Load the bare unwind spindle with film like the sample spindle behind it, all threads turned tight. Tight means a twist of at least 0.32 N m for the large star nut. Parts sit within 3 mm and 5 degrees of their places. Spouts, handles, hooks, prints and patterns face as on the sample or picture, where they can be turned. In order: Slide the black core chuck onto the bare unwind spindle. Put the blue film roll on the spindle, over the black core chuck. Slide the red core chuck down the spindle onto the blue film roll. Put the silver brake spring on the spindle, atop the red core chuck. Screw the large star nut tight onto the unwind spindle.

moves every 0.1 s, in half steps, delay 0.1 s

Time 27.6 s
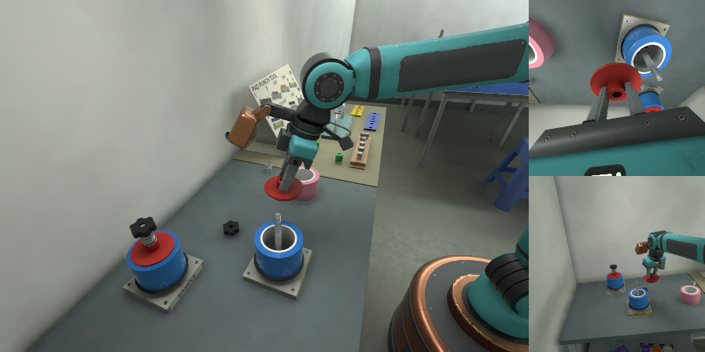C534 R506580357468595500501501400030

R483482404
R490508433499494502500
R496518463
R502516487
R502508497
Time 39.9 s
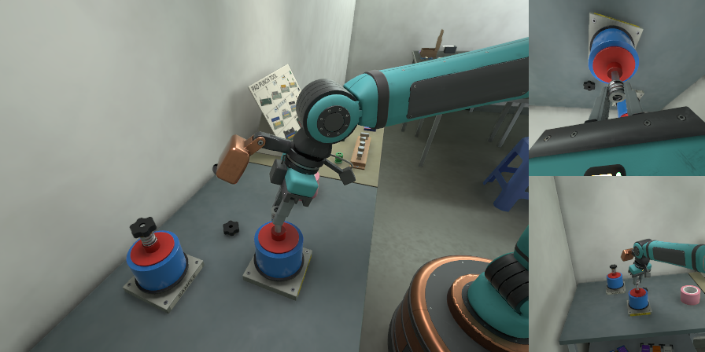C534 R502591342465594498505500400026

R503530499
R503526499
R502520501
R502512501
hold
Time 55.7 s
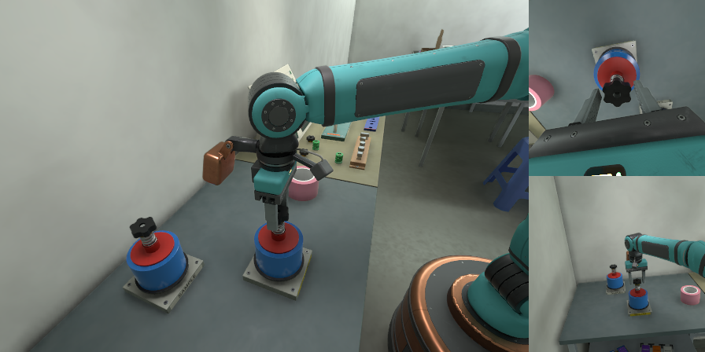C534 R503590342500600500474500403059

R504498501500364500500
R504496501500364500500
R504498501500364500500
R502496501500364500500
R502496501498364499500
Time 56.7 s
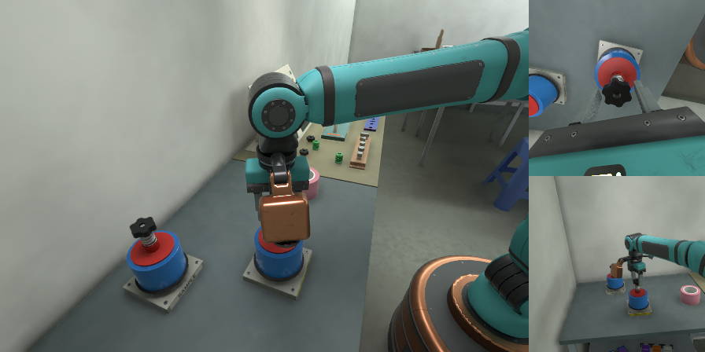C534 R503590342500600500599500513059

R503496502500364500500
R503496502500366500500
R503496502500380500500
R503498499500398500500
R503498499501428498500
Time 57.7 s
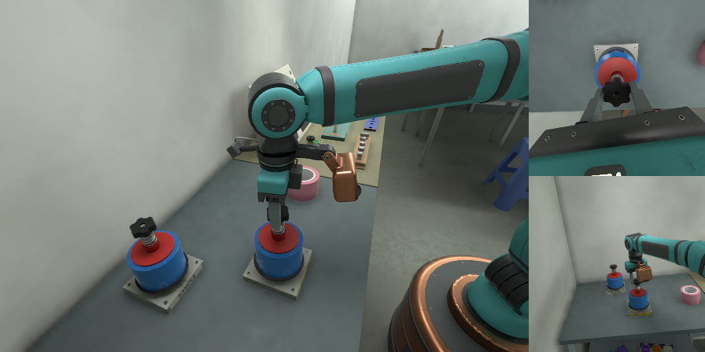C534 R503590341500600500523500597045

R502496501500556500490
R502496501500596500500
R503496502500624500500
R503496502500636500500
R503496502500640500500
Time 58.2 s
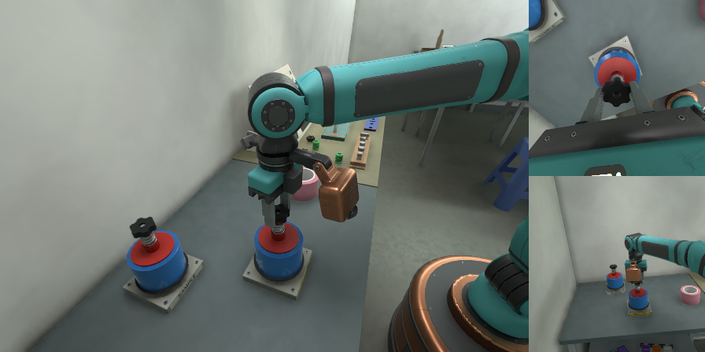C534 R503590341500600500575500566045

R503496502500640500500
R503496502502640501500
R503496502502640501500
R503496502500640500500
R503496502500640500500
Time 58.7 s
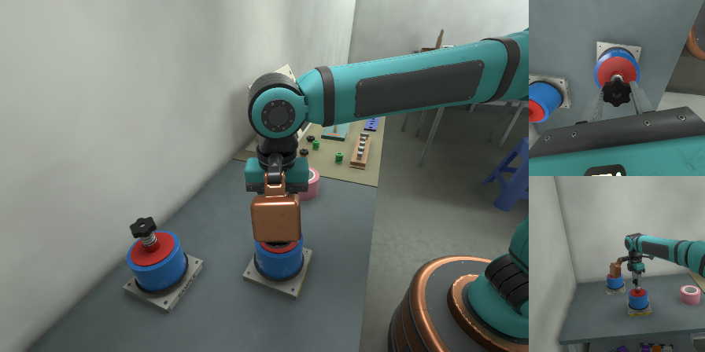C534 R503590341500600500596500474045

R503496502500640500500
R503496502500642500500
R503496502500642500500
R503496502500640500500
R503496502500640500500
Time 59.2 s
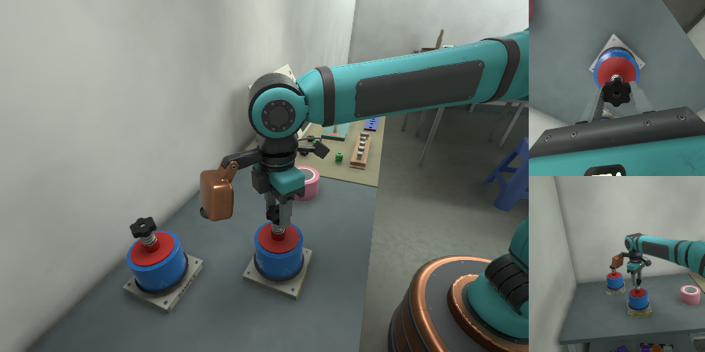C534 R503590341500600500539500408045

R503496502500640500500
R503496502500640500500
R503496502500640500500
R503496502500640500500
R503496502500642500500
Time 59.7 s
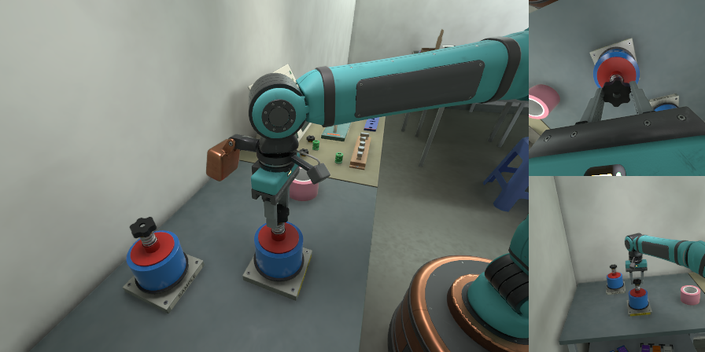C534 R503590342500600500445500416045

R503496502500640500500
R503496502500640500500
R503496502500640500500
R503496502500640500500
R503496502500640500500
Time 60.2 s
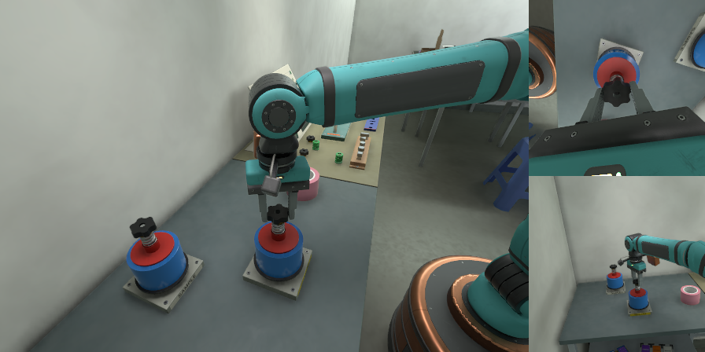C534 R503590342500600500400500501045

R503496502500640500500
R503496502500640500500
R503496502500636500500
R503496502500618500500
R502496501500594500500
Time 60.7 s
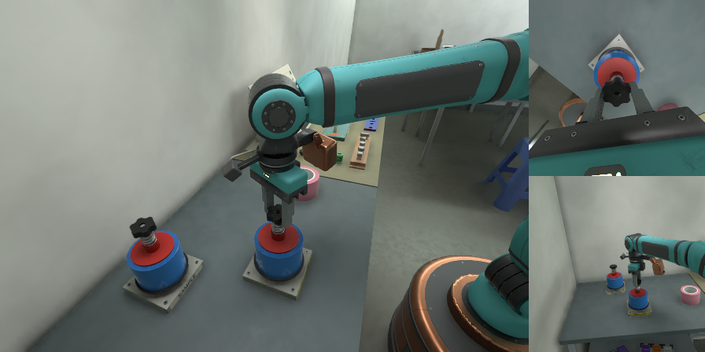C534 R503590342500600500452500588045

R502496501500558500500
R502496501500530500500
hold
hold
hold
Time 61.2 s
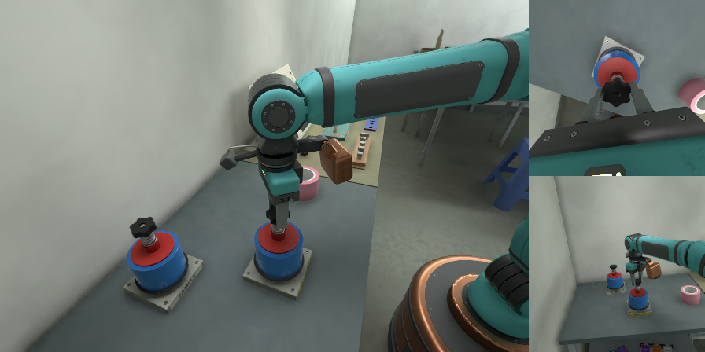C534 R503590342500600500476500597045

R503496502500498500514
R503496502500488500500
R503496502500452500500
R503498499500412500500
R503498499500380500500
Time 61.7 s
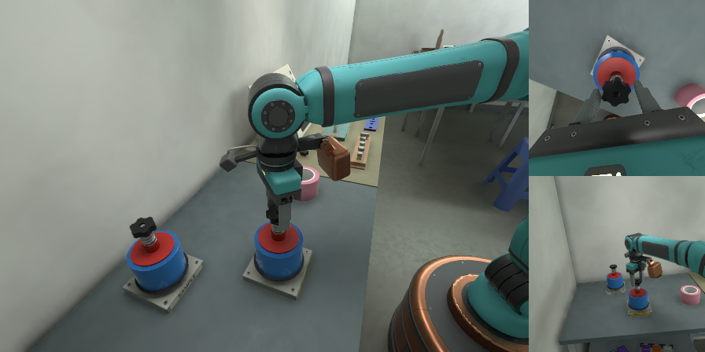C534 R503590342500600500455500590059

R503498499500368500500
R502496501499364502500
R502496501499364502500
R502496501499364502500
R503498499502364501500
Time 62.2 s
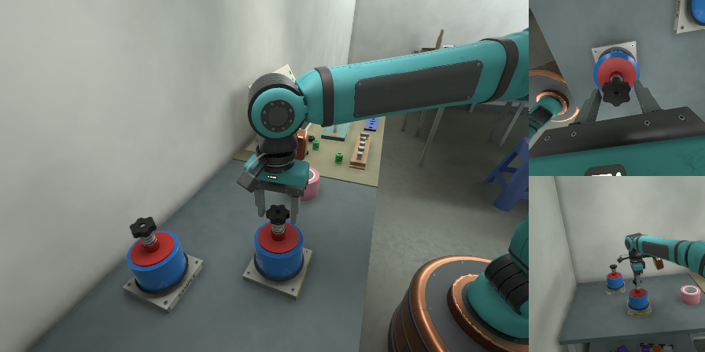C534 R503590342500600500401500515059

R503498499502364501500
R504496501502364501500
R504496501500366500500
R503496502500366500500
R502498501500364500500
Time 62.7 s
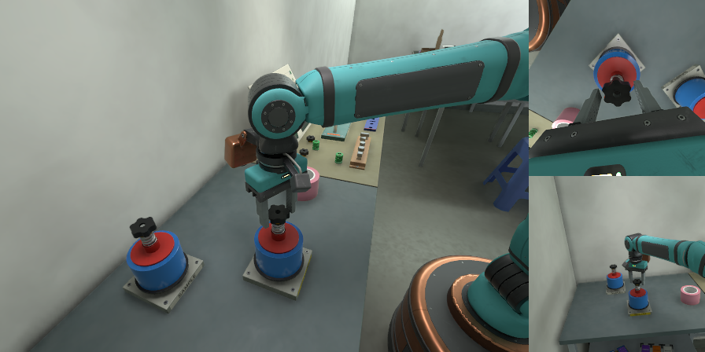C534 R503590342500600501432501427059

R502498501499364502500
R503496499499364502500
R504496501500364500500
R504496501500364500500
R502498501500364500500
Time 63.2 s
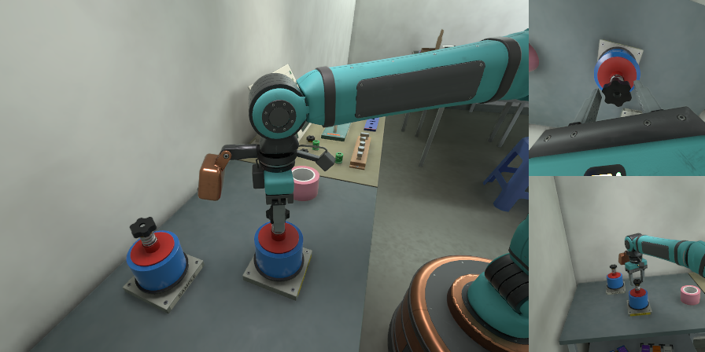C534 R503590342500600501513501401059

R502498501498366499500
R502496501498366499500
R503496499500364500500
R503496499500364500500
R504498501500364500500
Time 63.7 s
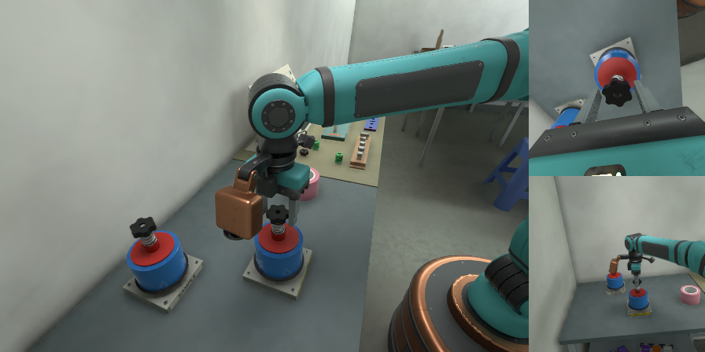C534 R503590342500600500593500464059

R503498502500364500500
R502498501500364500500
R502496501500364500500
R503496499501364498500
R503496499501368498500
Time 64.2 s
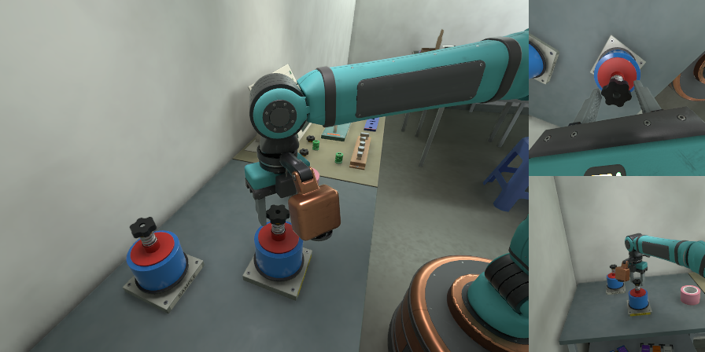C534 R503590342499600500582500557059

R503496499501380498500
R502498501500400500500
R502498501500428500500
R503498502500454500460
R503496499500476500460
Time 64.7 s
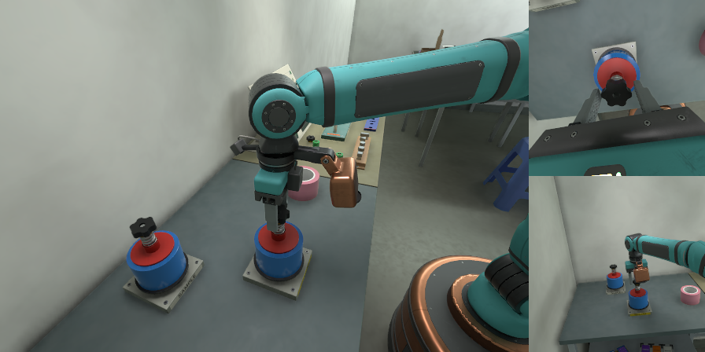C534 R503590342500600500528500596046

R504496501500490500460
R504496501500502500490
R503496502500518500490
R503496502500556500490
R503496502500596500500
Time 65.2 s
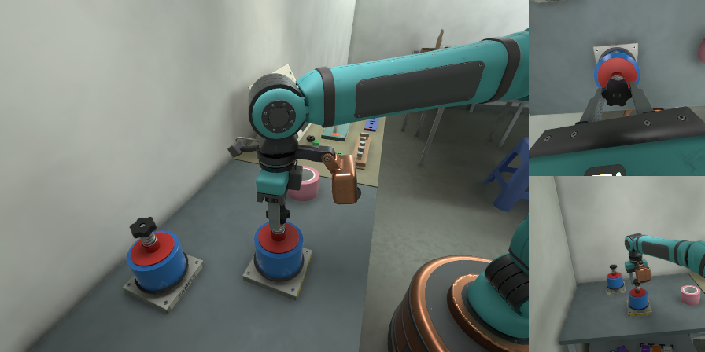C534 R503590342500600500528500596045

R503496502500624500500
R503496502500636500500
R504496501500638500500
R504496501500640500500
R503496502500640500500
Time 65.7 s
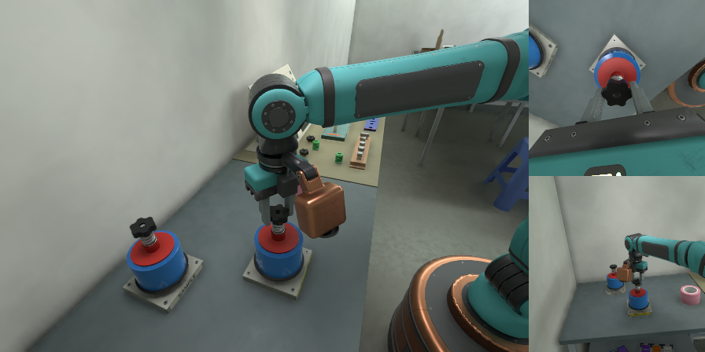C534 R503590342500600500595500531045

R503496502500640500500
R503496502500640500500
R503496502500640500500
R502496501500640500500
R502496501500640500500
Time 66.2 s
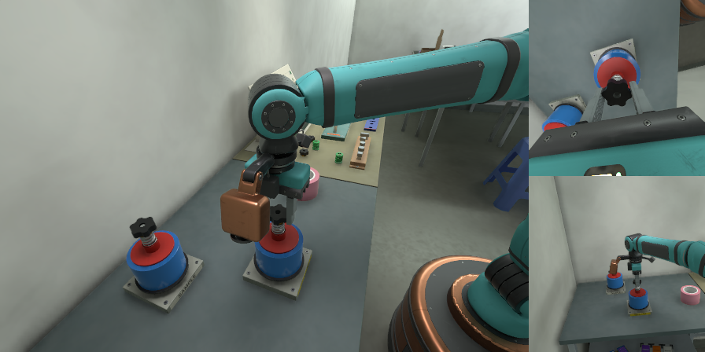C534 R503591342500600500584500446045

R502496501500640500500
R502496501500642500500
R502496501500642500500
R502496501500640500500
R502496501500640500500
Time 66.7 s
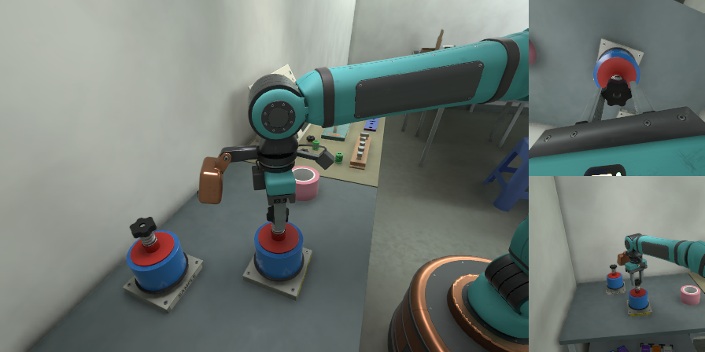C534 R503591341500600500500500400045

R502496501500640500500
R502496501502640501500
R503496502502640501500
R503496502500640500500
R503496502500640500500
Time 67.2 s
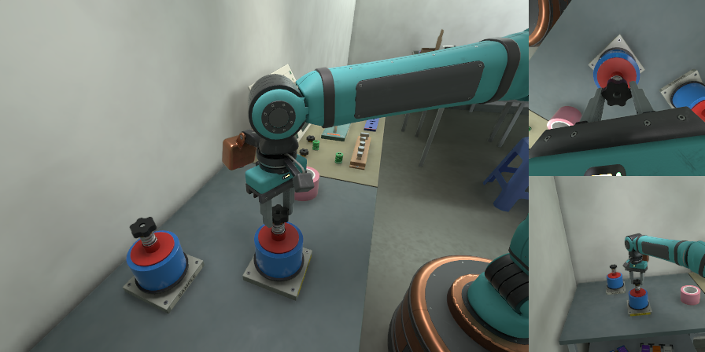C534 R503591341500600500417500445045

R502496504500640500500
R503496502500640500500
R503496502500640500500
R503496502500640500500
R503496502500640500500
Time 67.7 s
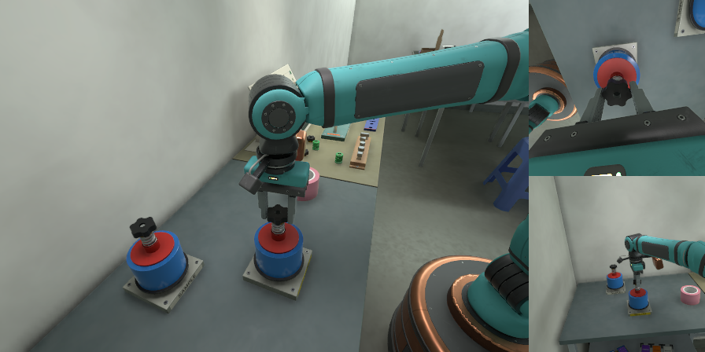C534 R503591341500600500408500539045

R503496502500636500500
R503496502500618500500
R503496502500594500500
R503496502500558500500
R503496502500530500500
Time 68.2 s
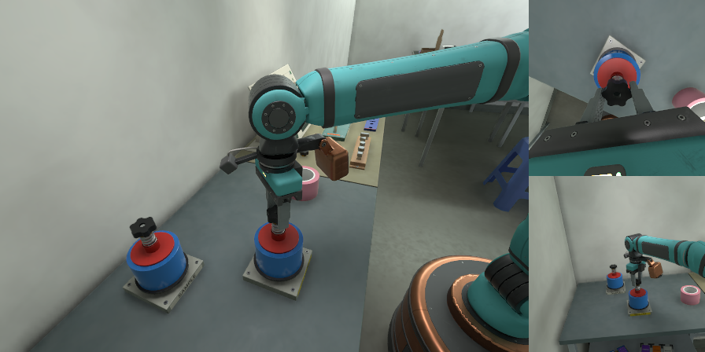C534 R503591341500600500471500596045

hold
hold
hold
R503496502500498500514
R503496502500488500500
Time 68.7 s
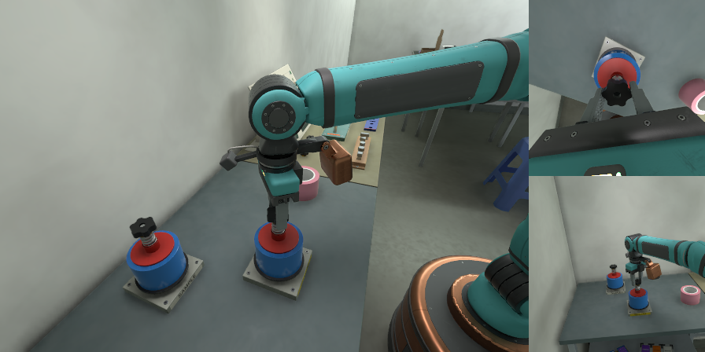C534 R503591341500600500476500597045

R503496502500452500500
R503498499500412500500
R503498499500380500500
R503498499500368500500
R503496499502364501500
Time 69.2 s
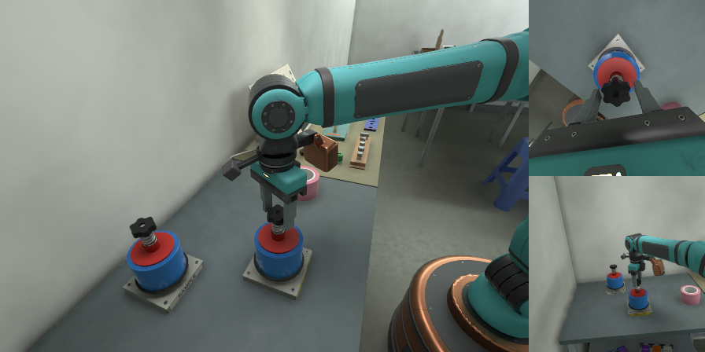C534 R503591342500600500426500567059

R503496499502364501500
R503496499502364501500
R503498502500364500500
R503498502500364500500
R503498502500364500500
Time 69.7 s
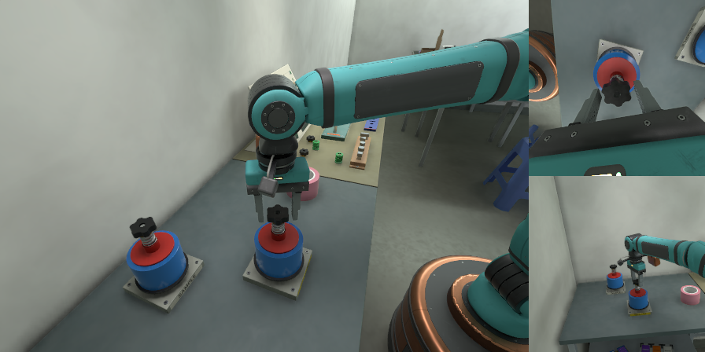C534 R503591342500600500403500476059

R503496499499364502500
R503496499499364502500
R503496499499364502500
R503498502500364500500
R502498501500364500500
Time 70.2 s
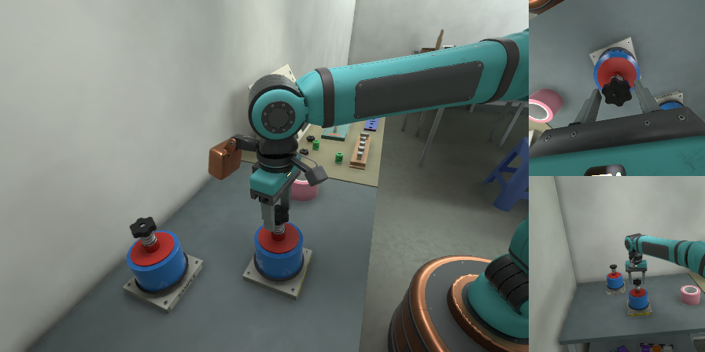C534 R503591342500600500466500406059

R502498501500364500500
R503496499500364500500
R504496501499364502500
R504496501500364500500
R503496502500364500500
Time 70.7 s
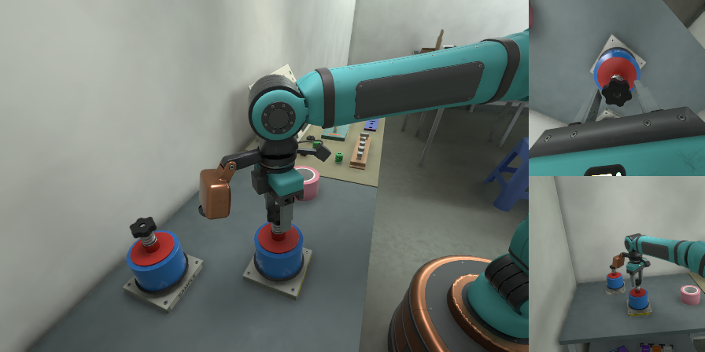C534 R503591342500600500551500414059

R502498501500364500500
R502498501498364499500
R502498501498364499500
R502496501500364500500
R503496499500364500500
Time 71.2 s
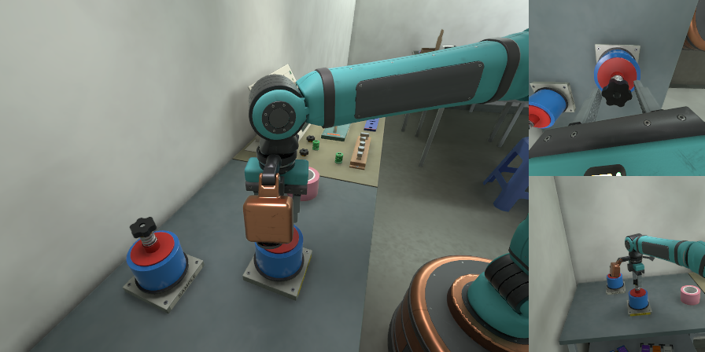C534 R503591342500600500600500494059

R503496499500364500500
R503496499500366500500
R502498501500368500500
R502498501500380500500
R503498499501398498500
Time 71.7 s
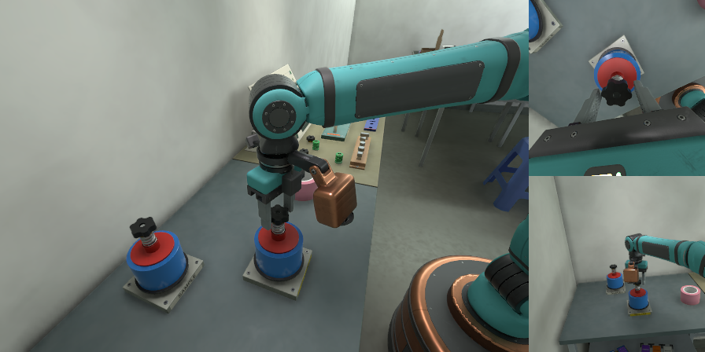C534 R503591342500600500555501583059

R503496499501428498500
R503496499500454500460
R504496501500476500460
R503496502500490500460
R503498502500502500490
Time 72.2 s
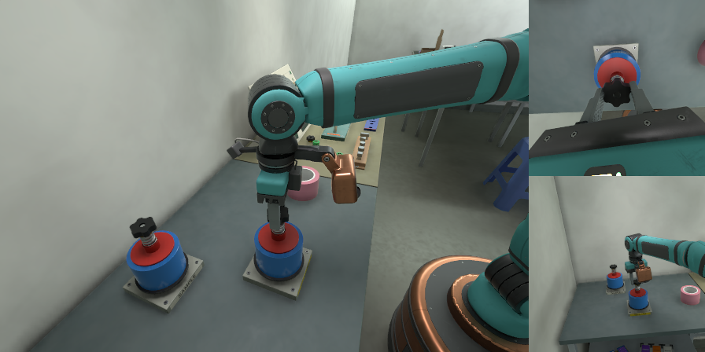C534 R503591342500600500523500597045

R503498502500518500490
R503498502500556500490
R503498502500596500500
R503498502500624500500
R503498502500636500500
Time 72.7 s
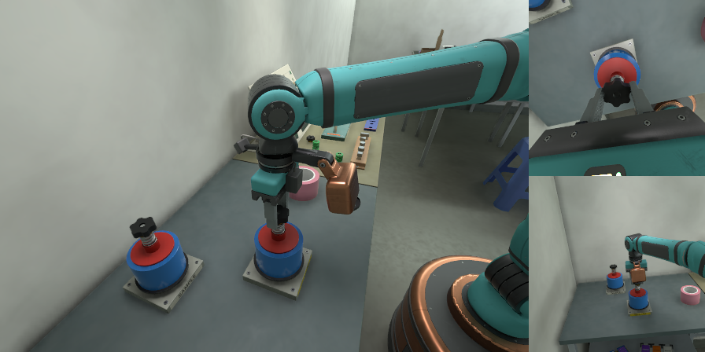C534 R503591342500600500553500585045

R503498502500640500500
R503498502500640500500
R503498502500640500500
R503498502500640500500
R503498502500642500500
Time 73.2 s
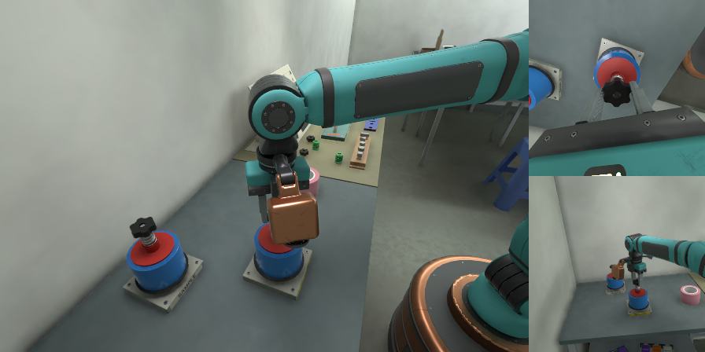C534 R503591342500600500600500503045

R502498501500642500500
R502498501500642500500
R502498501500640500500
R502498501500640500500
R502498501500640500500
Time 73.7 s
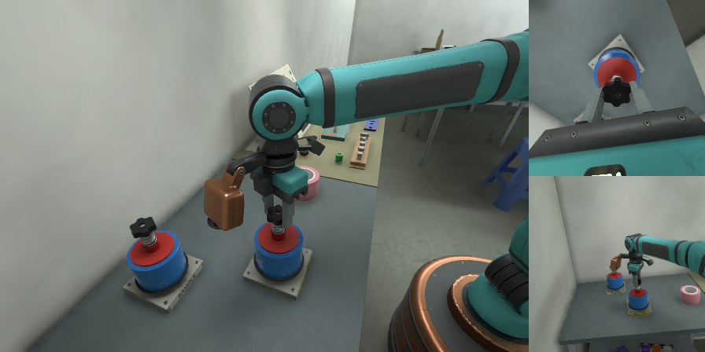C534 R503591342500600500549500413045

R502498501500640500500
R502498501500642500500
R502498501500642500500
R502498501500642500500
R503498502500640500500
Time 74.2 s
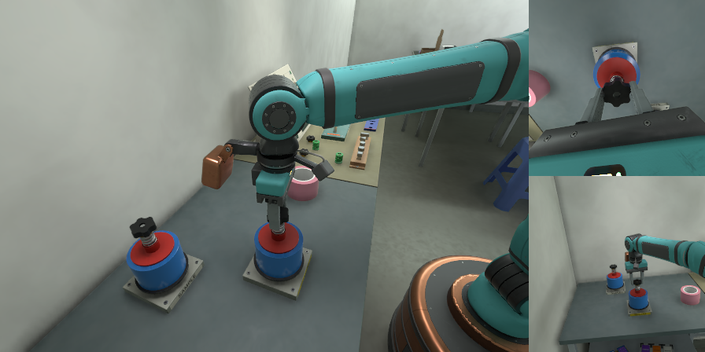C534 R503591341500600500462500408045

R503498502500640500500
R503498502500640500500
R503498502500640500500
R503498502500640500500
R503498502500642500500
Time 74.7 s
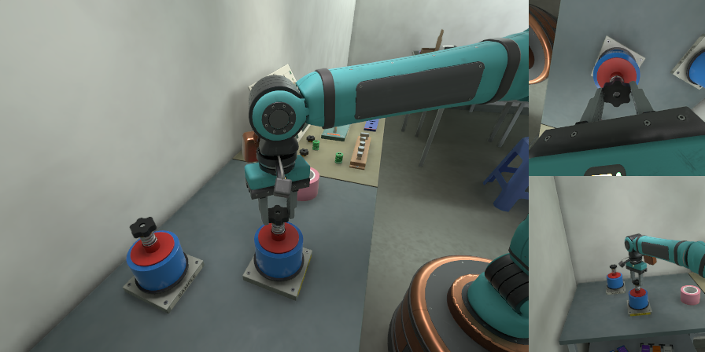C534 R503591341500600500402500481045

R503498502500642500500
R503498502500642500500
R503498502500640500500
R503498502500636500500
R503498502500618500500
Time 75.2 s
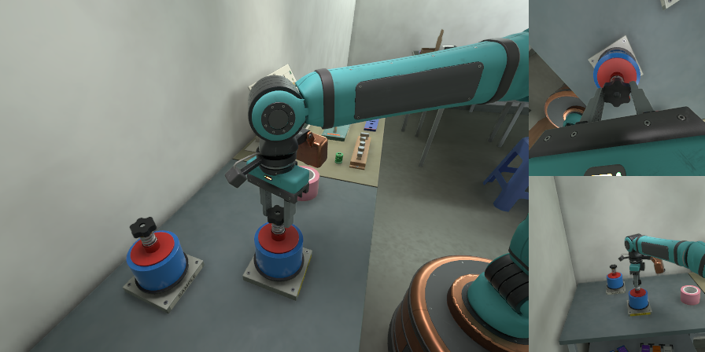C534 R503591341500600500431500572045

R503498502500594500500
R503498502500560500500
hold
hold
hold
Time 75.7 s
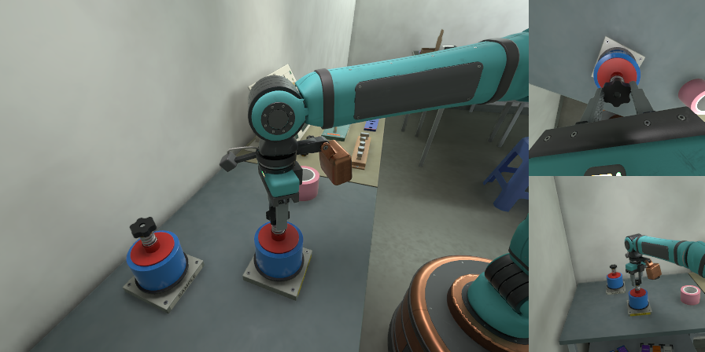C534 R503591341500600500476500597045

hold
R503496502500498500514
R503496502500488500500
R503498502500450500500
R503498499500406500500
R503498499500374500500
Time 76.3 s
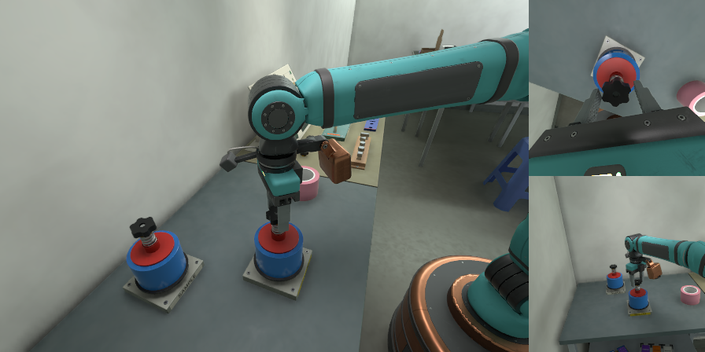C534 R503591342500600500468500595059

R503496499500360500500
R503496499500358500500
R503496499499356502500
R503498502499356502500
R503498502499356502500
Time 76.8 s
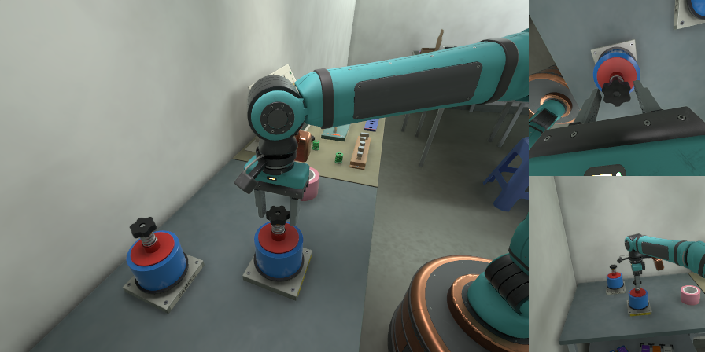C534 R503591342501600500404501529059

R503498502502356501500
R503496499502358501500
R503496499502358501500
R503496499499358502500
R503496502499356502500
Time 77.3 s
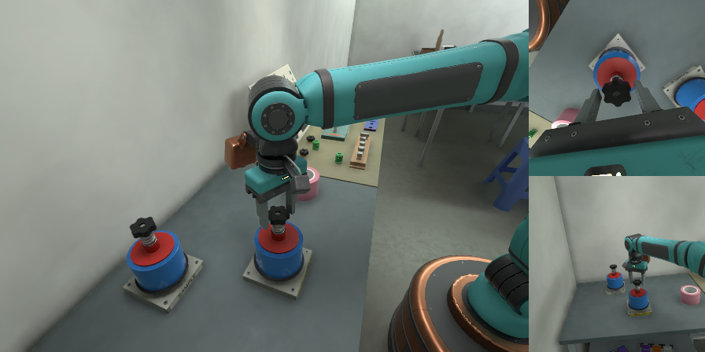C534 R503591342500600501433501426059

R503498502500356500500
R502496501500356500500
R503498499500356500500
R503496499500356500500
R504498501500356500500
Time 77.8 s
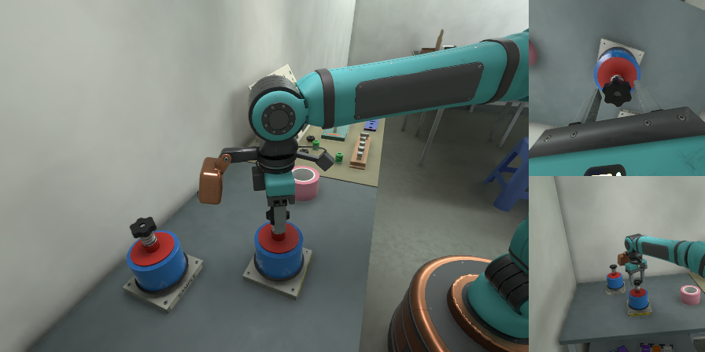C534 R503591342500600501519501402059

R502496501500358500500
R502498501498358499500
R502496501498358499500
R502496501498356499500
R503496499500356500500
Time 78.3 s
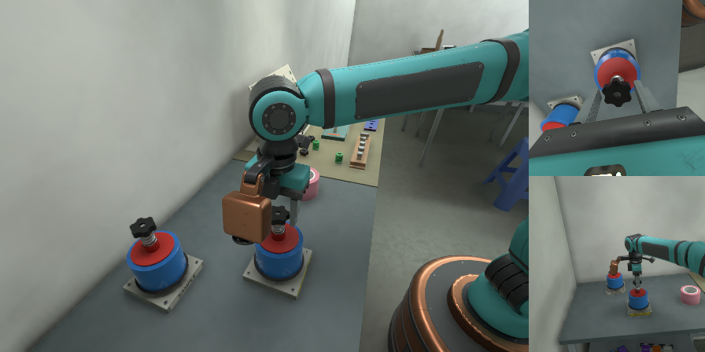C534 R503591342500600500597500476059

R503498499500360500500
R503498499500374500500
R503498502500396500500
R503496502500426500500
R503496502500454500460
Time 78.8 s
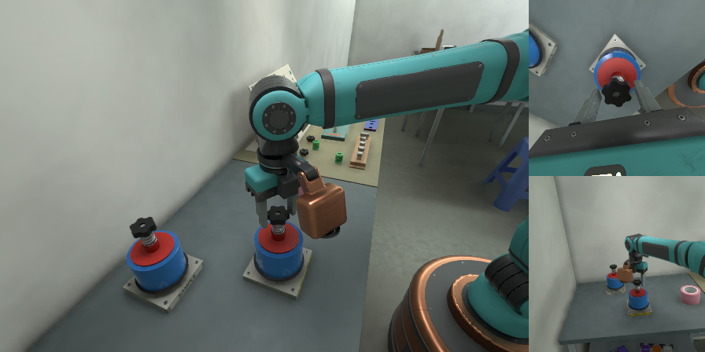C534 R503591342500600500579500561059

R503496499500476500460
R503498499500490500460
R504498501501502498490
R504498501501518498490
R504498501501556498490
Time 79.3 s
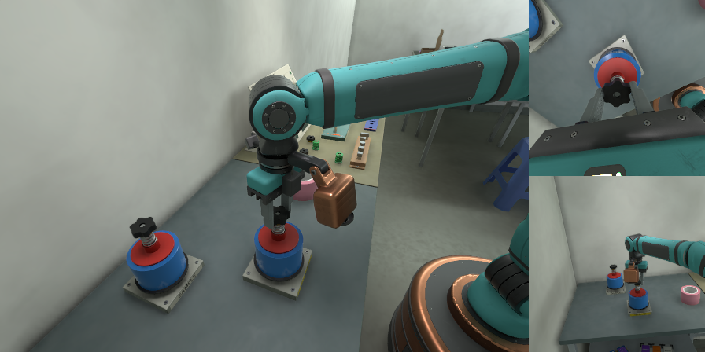C534 R503591342499600500569501573045

R504498501501596498500
R504498501501626498500
R504498501500638500500
R503498502500642500500
R503498502500642500500
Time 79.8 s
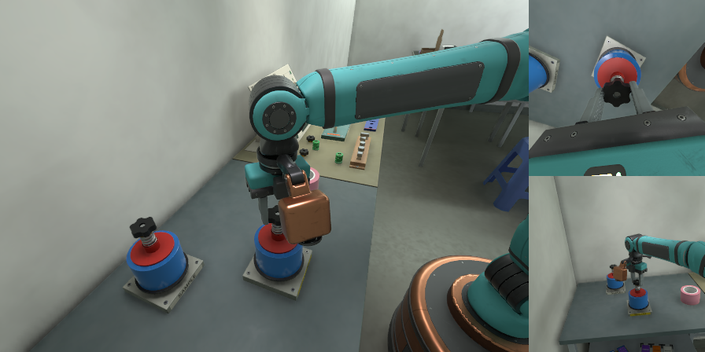C534 R503591342499600500600501508045

R502498501500642500500
R502498501498640499500
R502498501498640499500
R502498501498640499500
R502498501498640499500
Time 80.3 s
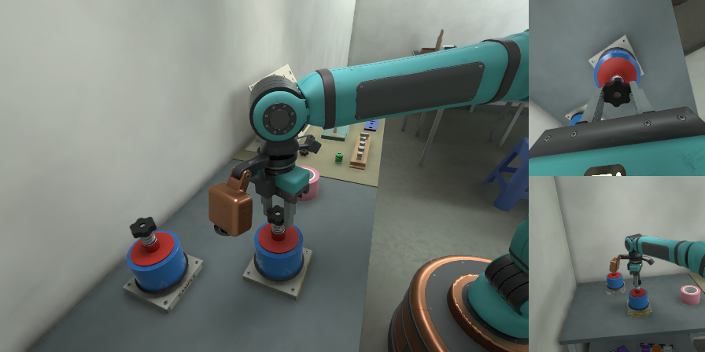C534 R503591342500600500567501426045

R502498501500640500500
R502498501499640502500
R502498501499640502500
R502498501499642502500
R502498501499642502500
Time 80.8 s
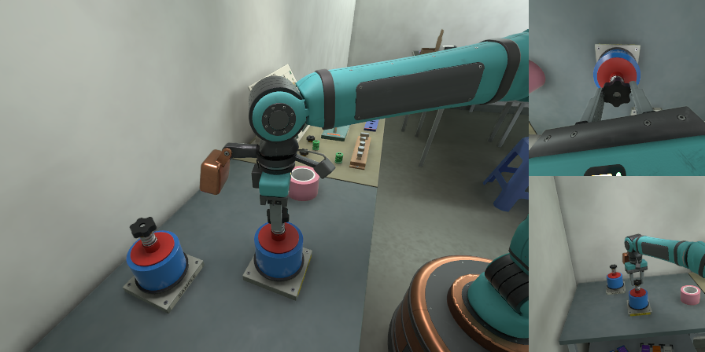C534 R503591341500600501474501404045

R502498501499642502500
R501498503499640502500
R502498504499640502500
R502498504501640503500
R502498504501640503500
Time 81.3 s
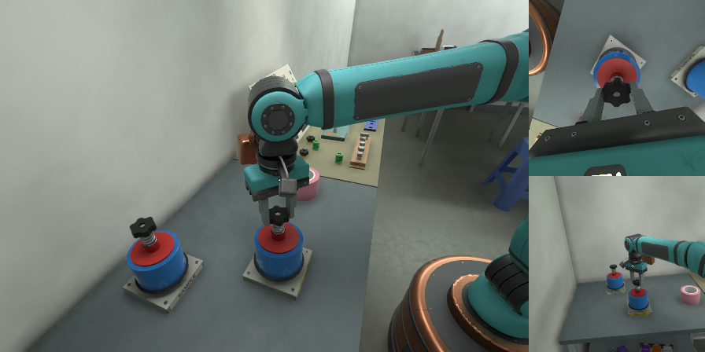C534 R503591341501600500404501471045

R503498502501636503500
R503498502502618501500
R503498502502594501500
R503498502502558501500
hold
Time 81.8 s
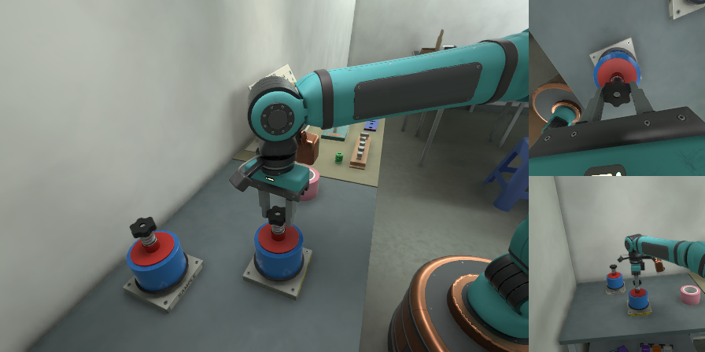C534 R503591341500600500418501557045

R503498502502514501500
hold
hold
hold
R503496502500504500531
